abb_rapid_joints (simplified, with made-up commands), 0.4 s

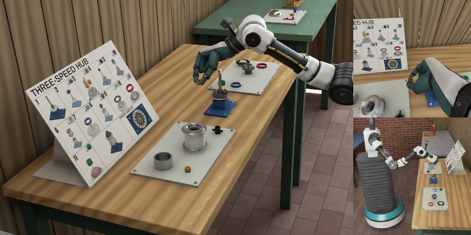R joints 34 30 94 29 -73 52, 629 -379 157, 37 47 -81, 79 -62 0, 2, tips 15 34 124, 16 58 126, 7 45 62, -10 42 56, -22 41 51. Torso joints 307. Base. Camera 428 1012 735, 18 -88 -45, -98 -17 -6
MoveAbsJ [33.7,29.7,93.8,29.0,-73.0,52.4], v10, fine, tool0;
g_MoveTo 2.3;
Set_thumb [15.2,34.5,124.1];
Set_index [15.7,58.5,125.5];
Set_middle [6.8,45.2,62.4];
Set_ring [-10.3,41.6,56.4];
Set_little [-21.7,40.9,51.5];
Set_torso [306.6];
Set_base [0.0,0.0,0.0];

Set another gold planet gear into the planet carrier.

MoveAbsJ [25.9,42.5,97.5,26.6,-69.9,72.4], v300, fine, tool0;
g_MoveTo 0.0;
Set_thumb [17.2,44.5,121.2];
Set_index [16.8,49.5,122.7];
Set_middle [6.8,45.2,62.2];
Set_ring [-10.2,43.5,55.5];
Set_little [-21.2,41.0,51.4];
Set_base [-0.1,-0.1,0.0];
